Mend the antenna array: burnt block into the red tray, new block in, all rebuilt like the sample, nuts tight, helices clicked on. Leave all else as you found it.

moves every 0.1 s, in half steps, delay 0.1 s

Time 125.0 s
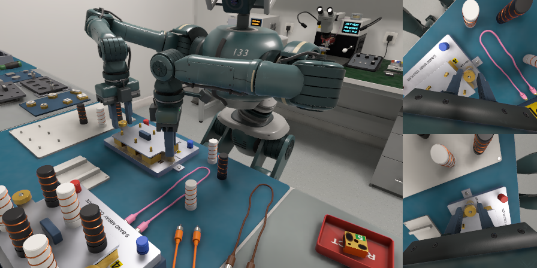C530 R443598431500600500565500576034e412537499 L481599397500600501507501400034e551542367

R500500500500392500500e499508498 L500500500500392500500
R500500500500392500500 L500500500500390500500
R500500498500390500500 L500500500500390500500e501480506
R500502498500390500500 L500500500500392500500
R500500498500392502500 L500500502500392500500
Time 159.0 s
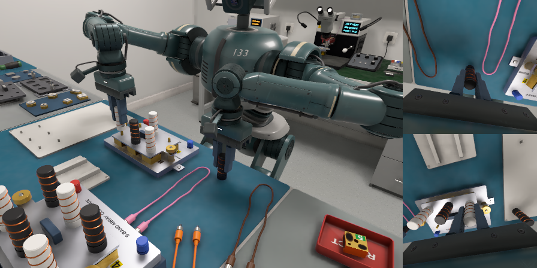C530 R446588418502600502423500564022e416538486 L513603385500600501424499565022e586553363

R498504500
R498508500500502502500
R500512500
R500514498
R500516500
R500520500
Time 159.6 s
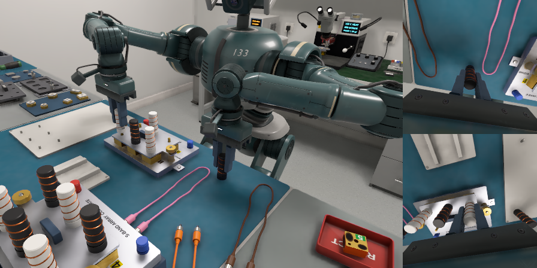C530 R446591418501600501424500565022e416539486 L513603385500600501424499565022e586553363

R500522500
R500522500
R498526500
R498532500
hold
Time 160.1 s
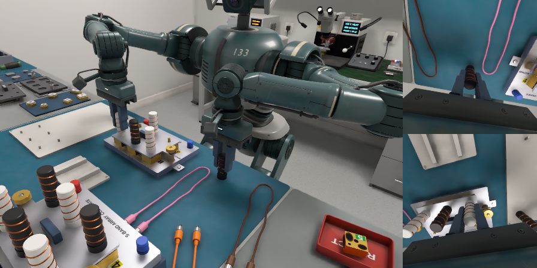C530 R446593418501600501424500565022e415540486 L514603385500600501424499565022e586553363

hold
R500524500
R500514500
R500504500
R500496500
R500494500
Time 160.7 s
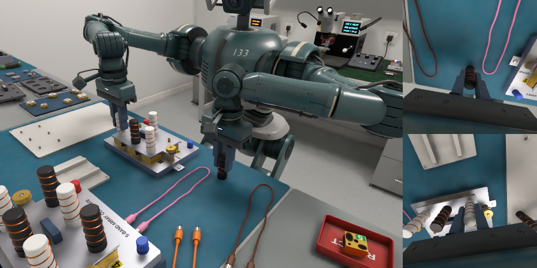C530 R446593418501600501424500565022e415541485 L514603385500600501424499565022e586553363

hold
hold
R500494500500498500520
hold
hold
hold
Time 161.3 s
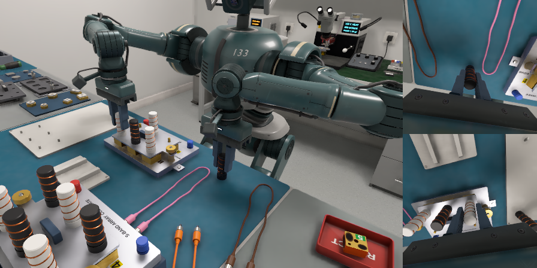C530 R446592418501600501424500565033e415540486 L513603385500600501424499565022e586553363

hold
hold
R500490500 L498492501
R500470500e506478501 L493474504
R500444502 L478458515
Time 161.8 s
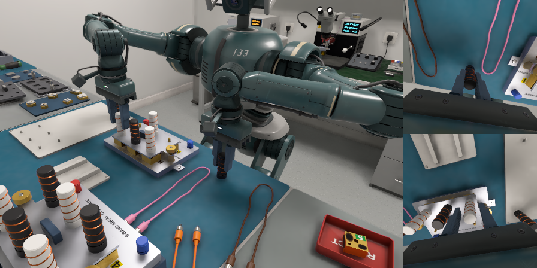C530 R446590418501600501424500564042e415540486 L513602385500600501424499565022e586553363

R499422504 L456454531
R493428521500502500500 L436458543
R485454546 L427468548
R476486566 L424474552
R471514579 L424476552e410472516
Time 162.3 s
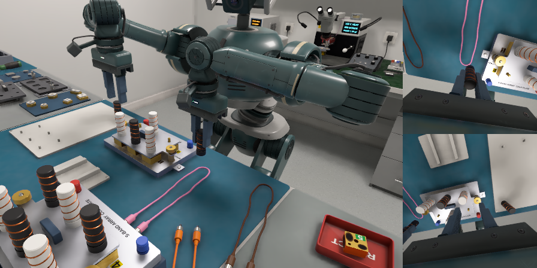C530 R443575425501600501424500565042e416532491 L498591396500600501424500565022e568546363

R469530587 L426478550e414470523
R471538588500500500500 L429478549
R471540586 L443490540
R470538583e492532593 L463508524
R477532573e499526582 L483514512
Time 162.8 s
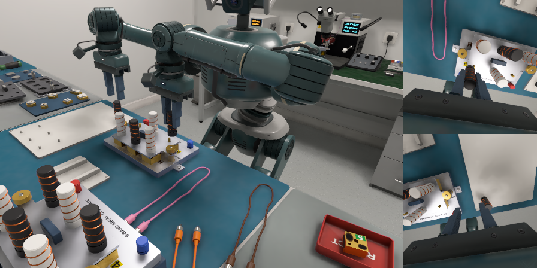C530 R435584449501600500424500565042e410540515 L480587409500600501424500565022e545540369

R483522556e504518561 L495508505
R488514534
hold
hold
hold
